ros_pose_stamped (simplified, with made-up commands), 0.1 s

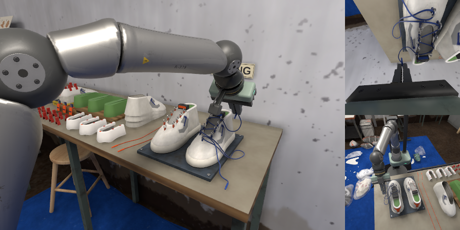R 670 -181 162, 68 0 -74, 0 100 0, 3. Base. Camera 69 -349 374, 77 52 -36, 56 -83 0
pose: {position: {x: 0.6699, y: -0.1806, z: 0.1615}, orientation: {x: -0.002, y: 0.932, z: 0.002, w: 0.363}}
gripper: {position: 0.0033}
base: {forward: 0.0000, left: 0.0000, turn_left: 0.000}

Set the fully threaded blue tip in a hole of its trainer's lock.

pose: {position: {x: 0.7039, y: -0.1473, z: 0.1735}, orientation: {x: -0.001, y: 0.880, z: 0.001, w: 0.474}}
gripper: {position: 0.0000}
